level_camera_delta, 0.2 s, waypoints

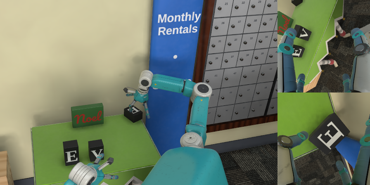R 38 1082 1590, -17 97 19, 75 0 66, 82, tips 0 -48 123, 96 0 109, 0 48 123, -93 0 112. L -118 998 993, 17 67 72, 97 0 -23, 126, tips 0 73 123, 73 0 123, 0 -73 123, -73 0 123. Camera 1769, 2 53 85, 100 -4 0

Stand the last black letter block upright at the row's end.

R500507503500502501501t500500500i500500500m500500500r497500497 L500500500
